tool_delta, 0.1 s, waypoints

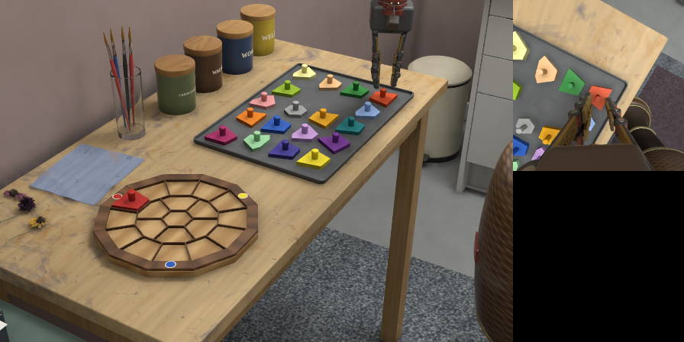R 293 807 1693, -1 100 1, 100 1 -6, 27. Base. Camera 1721, 0 53 85, 100 0 0

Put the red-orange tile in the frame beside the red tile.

R500499516 B500500500
